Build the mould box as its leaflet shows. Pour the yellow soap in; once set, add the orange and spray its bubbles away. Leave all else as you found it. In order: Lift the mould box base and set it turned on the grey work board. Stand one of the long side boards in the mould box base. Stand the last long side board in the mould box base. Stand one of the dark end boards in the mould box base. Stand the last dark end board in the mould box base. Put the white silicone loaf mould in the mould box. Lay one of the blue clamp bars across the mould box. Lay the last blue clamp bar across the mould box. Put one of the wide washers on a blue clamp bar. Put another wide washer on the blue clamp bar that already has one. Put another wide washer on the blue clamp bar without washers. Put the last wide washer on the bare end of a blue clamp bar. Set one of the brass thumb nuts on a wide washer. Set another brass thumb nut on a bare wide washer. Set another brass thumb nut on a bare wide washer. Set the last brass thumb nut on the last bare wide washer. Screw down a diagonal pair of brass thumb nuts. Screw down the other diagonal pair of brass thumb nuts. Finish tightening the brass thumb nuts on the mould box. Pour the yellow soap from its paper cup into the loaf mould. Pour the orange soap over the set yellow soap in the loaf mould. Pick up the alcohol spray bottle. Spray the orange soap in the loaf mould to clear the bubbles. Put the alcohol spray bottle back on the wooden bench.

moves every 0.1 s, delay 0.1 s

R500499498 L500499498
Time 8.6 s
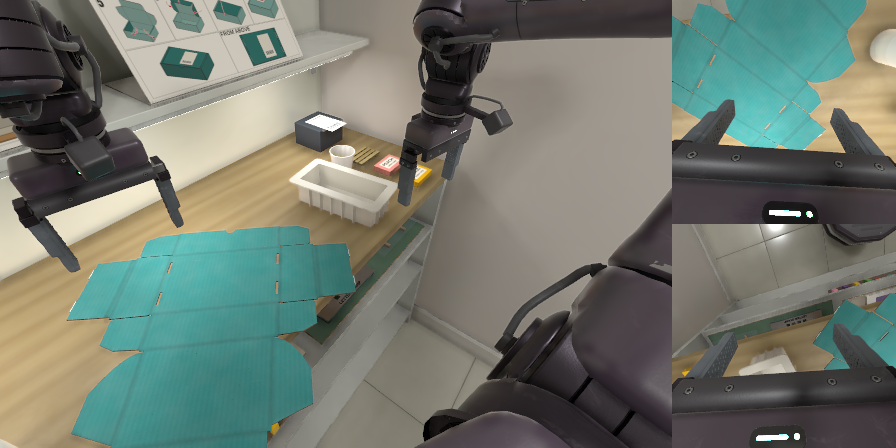C541 R540584370500600500423500436110e580504306 L436573326500600500423500436110e443495240 E460541

E507500
E526498
E554497
E584495
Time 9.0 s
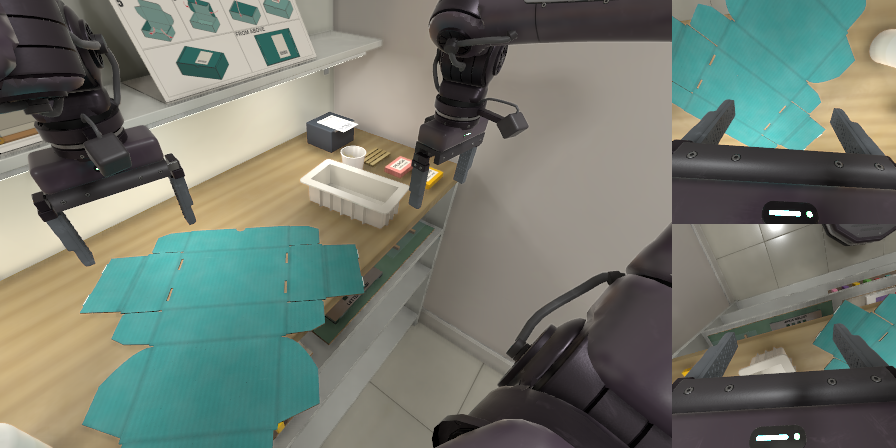C541 R549585367500600500420500441110e584504301 L442573330500600500420500441110e444495243 E463541

E612494
E635492
E651491
E659491
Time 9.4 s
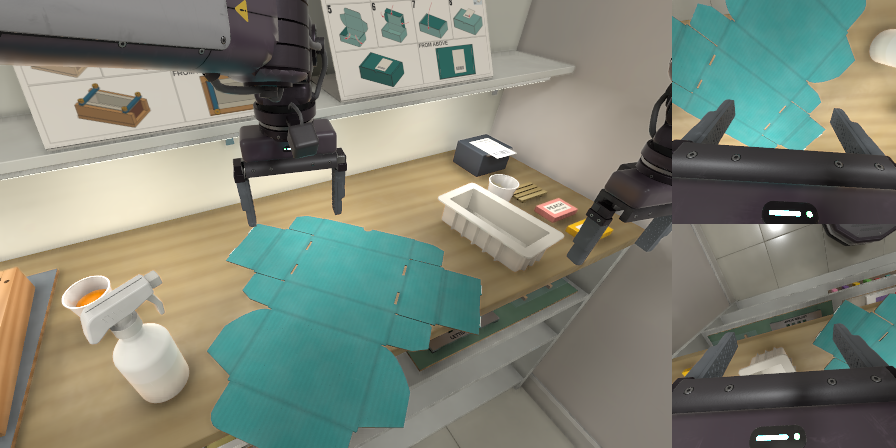C539 R608585328500600500401500486110e608504252 L496574345500600500401500486110e456495268 E492539

E659491
E650491
E633492
E610493
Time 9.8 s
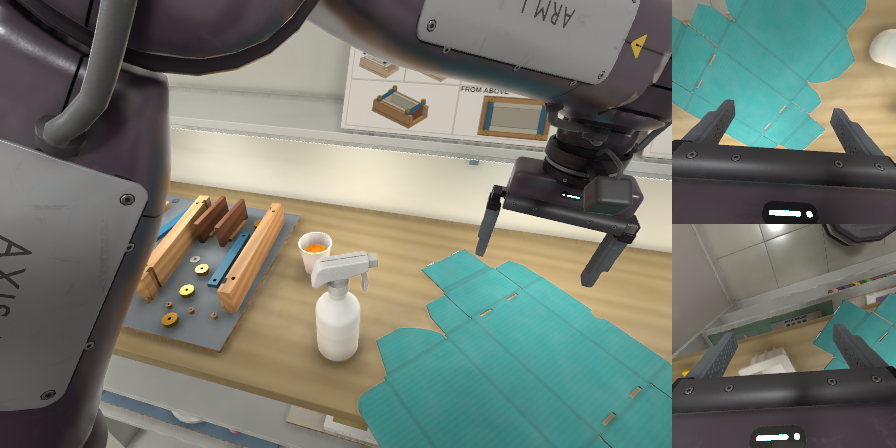C537 R645586237500600500415500552110e597505179 L569575322500600500415500552110e490496287 E531537

E581495
E548497
hold
hold
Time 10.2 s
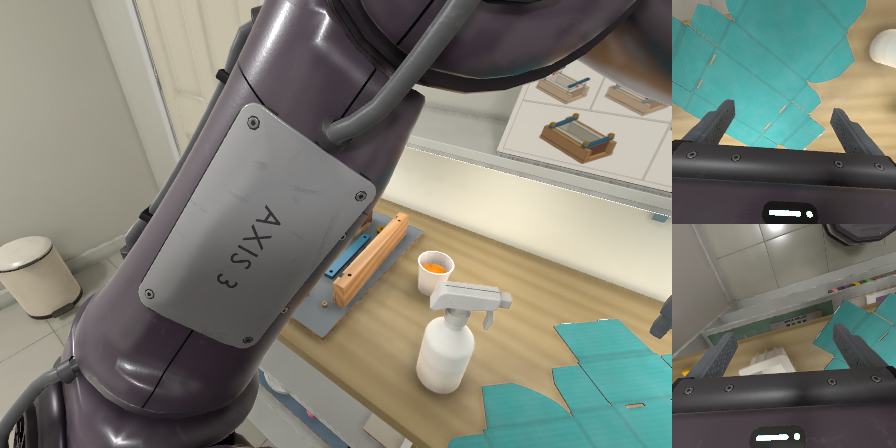C536 R639586188500600500437500578110e574506149 L596575293500600500437500578110e510497287 E551535

hold
hold
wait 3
R499496500e502497502 L498497500e503499500
R499490500e502491502 L498491500e503493500
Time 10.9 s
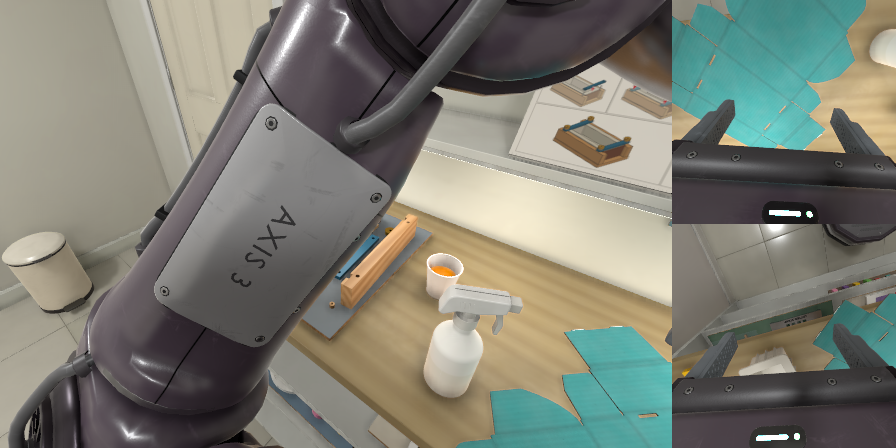C535 R638586186500600500438500579110e572506148 L597575292500600500438500579110e510497287 E552535

R498484500e503485502 L498484500e503487500
R498479500e502481502 L498478500e503483499
R498474500e501478503 L498474500e502481498
R498474500e501478503 L498475501e502481498
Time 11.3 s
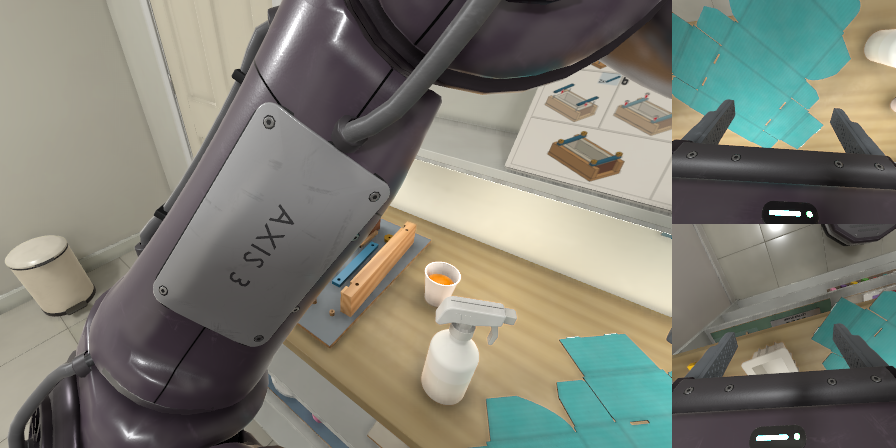C535 R638586186500600500438500579110e572506148 L597574291500600500438500579110e510498287 E552535

R498478501e502480502 L499478501e503482499
R498480501e503481502 L499480500e503482500
R498480500e503480502 L498481500e503482500
R498479500e502480502 L498480500e503482500
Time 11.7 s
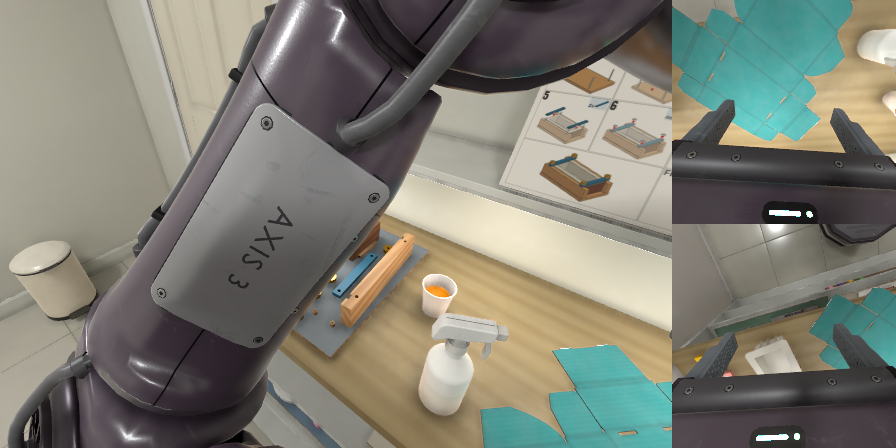C535 R638585186500600500438500579110e572506148 L597574292500600500438500579110e510497286 E552535

R498479500e502480502 L498479500e503482500
R498479500e503480502 L498480500e503482500
R498479500e503480502 L498480500e503482500
R498479500e503480502 L498479500e503482500
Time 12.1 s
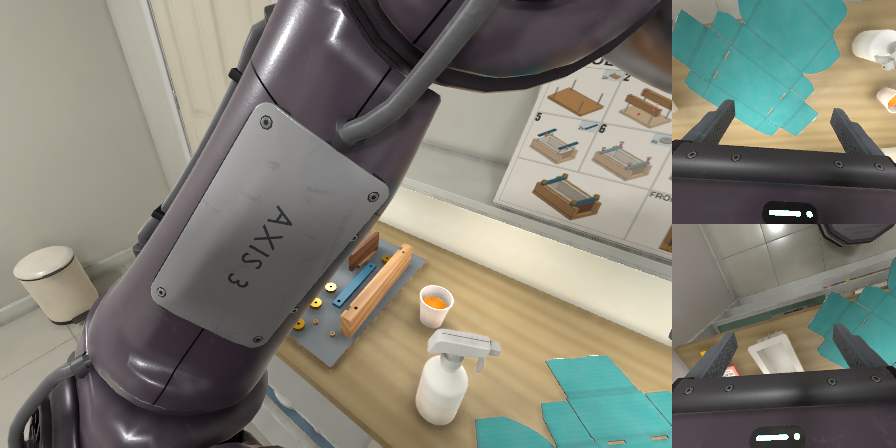C535 R638585186500600500438500579110e572506148 L597574292500600500438500579110e510497286 E552535

R498480500e503480502 L498479500e503482500
R498480500e503480502 L498480501e503482500
R498482500e504482501 L498483500e504482500
R498487500e504485500 L498488500e505486501
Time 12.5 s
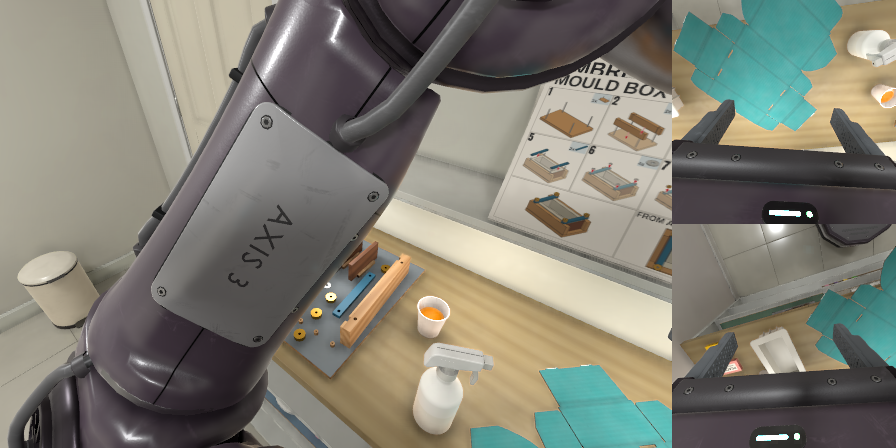C535 R638585186500600500438500579110e572506148 L597574292500600500438500579110e510498287 E552535

L498494500e504494501
hold
hold
hold
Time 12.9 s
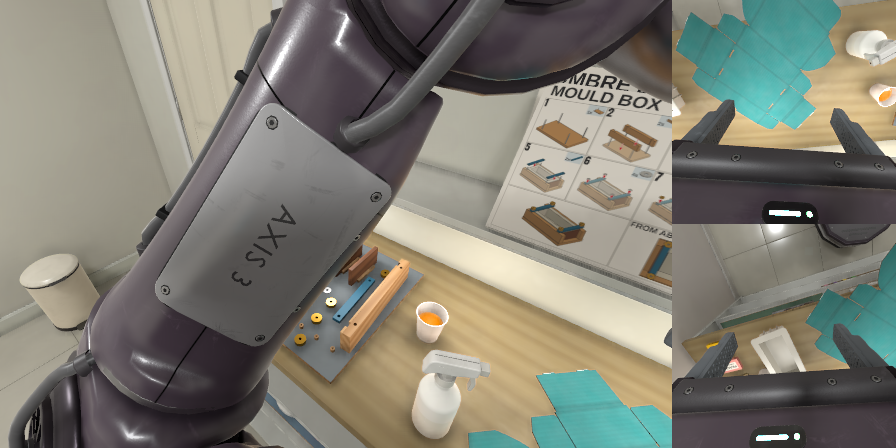C535 R638587186499600500438500579110e572506148 L597576292500600500438500579110e510497287 E552535

hold
L498499500
hold
L498500501500498500500
L498500501499495499500
L497501501498493499500
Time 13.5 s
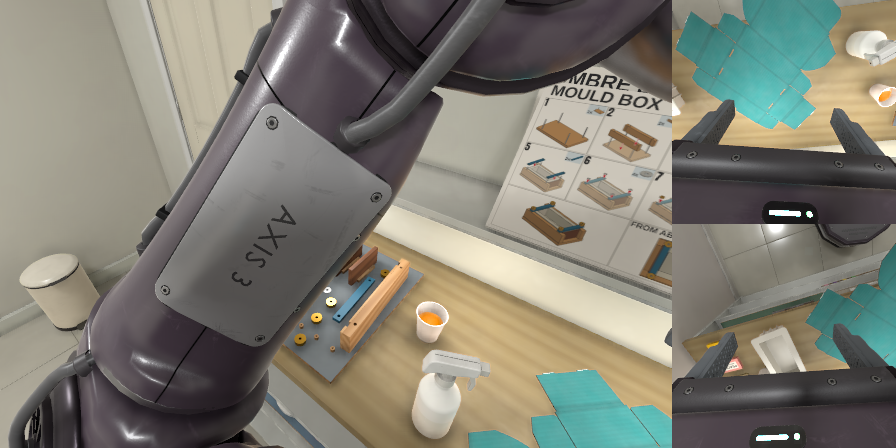C535 R638587186500600500438500579110e572506148 L597576292500600500437500578110e511497287 E552535

L497501502497490499500
L497502502497488499500
L496502503497486499500
L495503503496483499500
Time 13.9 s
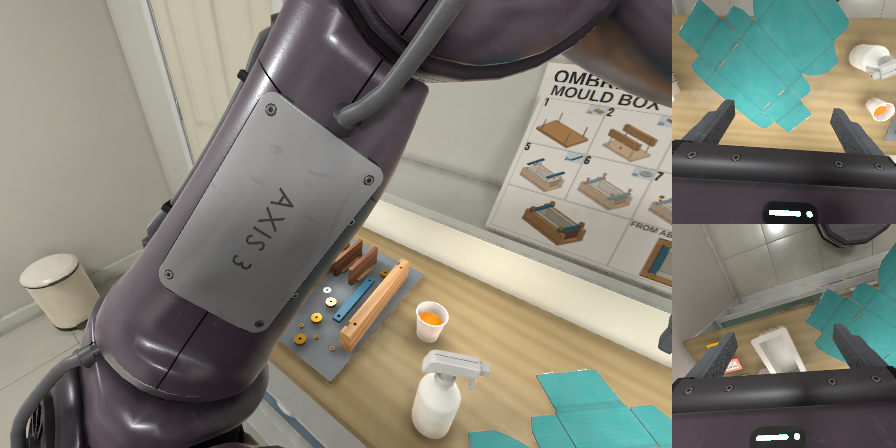C535 R638586186500600500438500579110e572506148 L597577292501600496427503568110e510497291 E552535

L496503503496480500500e498502512
L495504504495478500500e498502512
L495504504494476500500e497504516
L494504505494474500500
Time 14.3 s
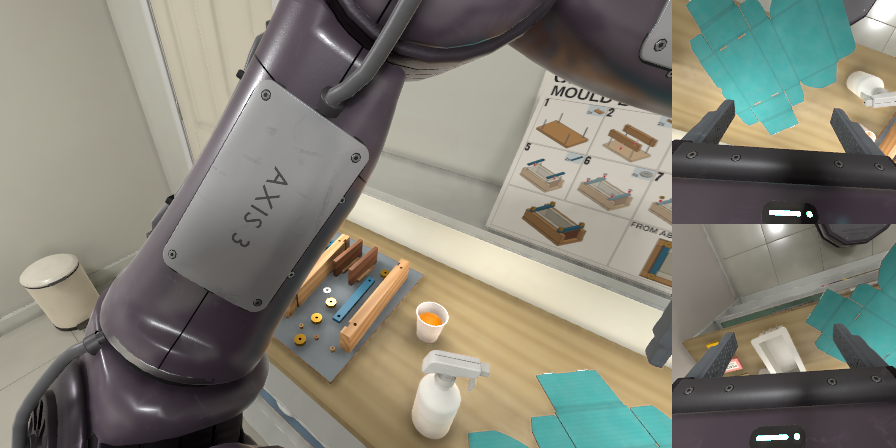C535 R638587186500600500438500579110e572506148 L595578294504599491410507543110e508497297 E552535

L494504505494472501500
L493505506493470502500
L493505506492469502500e494507521
L492505507492467503500e493507521
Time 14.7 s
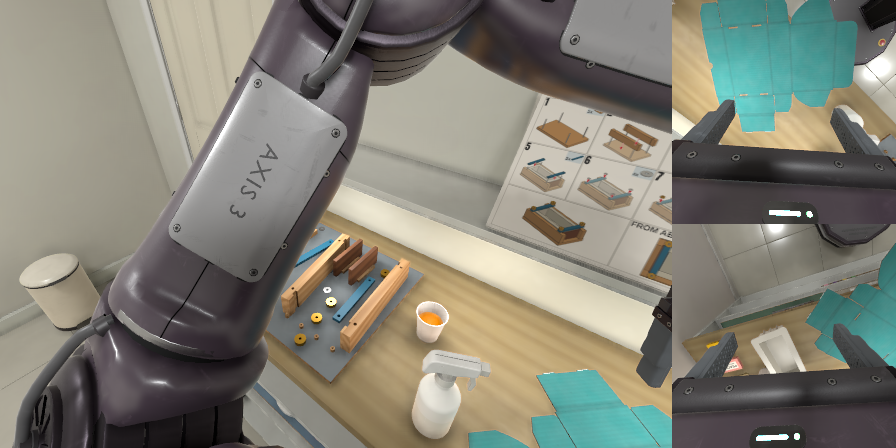C535 R638586186500600500438500579110e572506148 L594581296508598483400508500110e505500307 E552535

L491505507491465504500e493509523
L491505508491464505500e492511524
L491505509491463505500e491512524
L490505509490462506500e489513524
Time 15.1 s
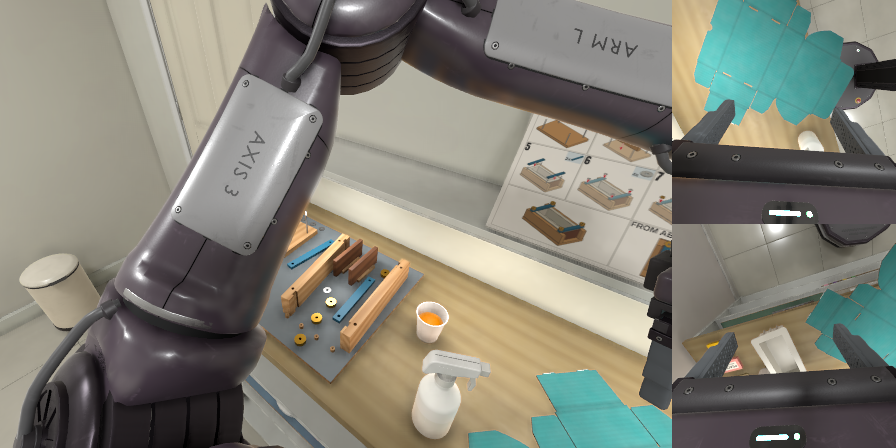C535 R638586185500600500438500579110e572506148 L591583299513596476414499449110e500503317 E552535

L489505510489462507500e488514523
L488505511489461508500
L488505512489460508500
L487506513489460509500
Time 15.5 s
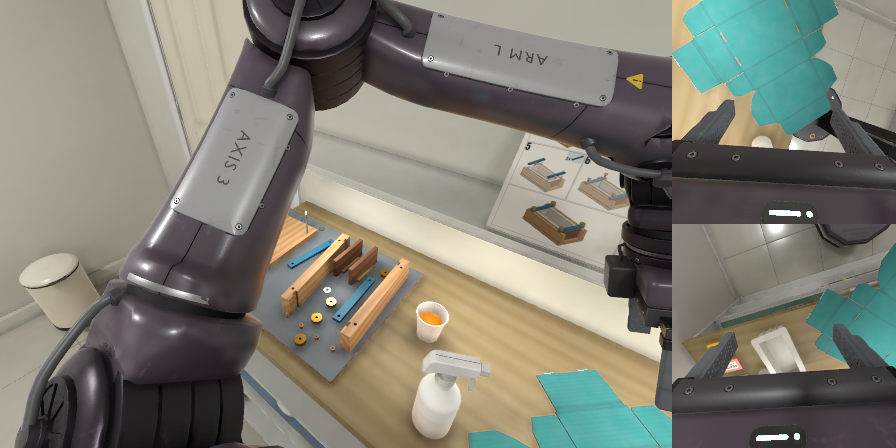C536 R638586185500600500438500579110e572506147 L587586303519594470458480411110e494509328 E552535

L486506514489460510500
L485506514489460510500
L485506514488460509500
L484505516488460509500
